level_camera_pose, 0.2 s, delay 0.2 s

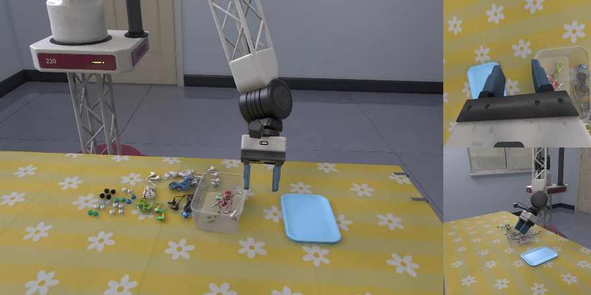R 94 443 629, -7 74 -66, -99 0 10, 50. Camera 558, 1 49 87, 100 -2 0
R523611407493574434401500510050

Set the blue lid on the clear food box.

R543617394497567426400500504050
